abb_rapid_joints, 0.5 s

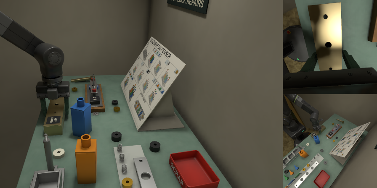R joints -32 31 101 0 48 -57, 442 164 31, 0 0 -100, 100 -1 0, 68. Torso joints 409. Camera 551 -613 498, 25 86 -45, 97 -24 8
MoveAbsJ [-32.2,31.0,101.4,0.0,47.7,-57.2], vmax, fine, tool0;
g_MoveTo 67.8;
Set_torso [409.3];

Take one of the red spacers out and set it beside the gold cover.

MoveAbsJ [-32.2,28.3,99.9,0.0,52.1,-57.1], vmax, fine, tool0;
g_MoveTo 70.8;
